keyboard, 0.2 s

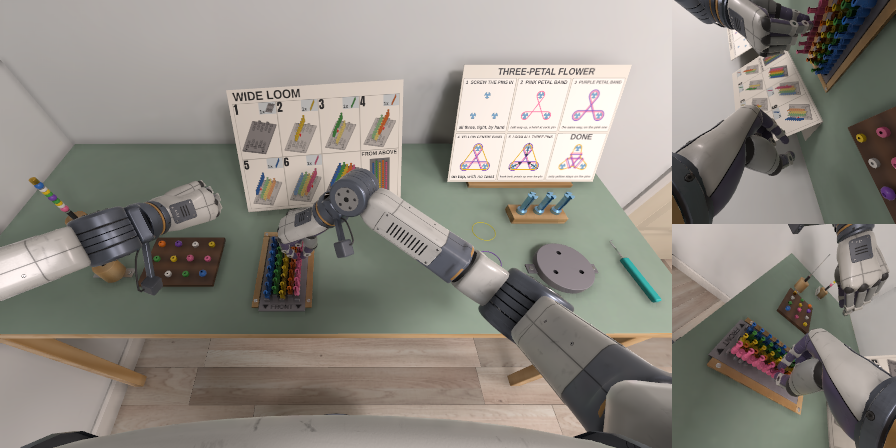R -83 573 351, -6 100 2, -100 -6 -1, 0, tips 15 38 124, 16 56 125, 7 44 67, -10 40 60, -20 38 56. L -284 490 423, -26 61 74, -94 0 -34, 5, tips 15 -33 124, 15 -61 125, 7 -44 75, -10 -40 65, -21 -39 60. Base. Head 0 53. Camera 633, 0 80 61, 100 0 0

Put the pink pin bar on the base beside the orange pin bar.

R> a1 f6
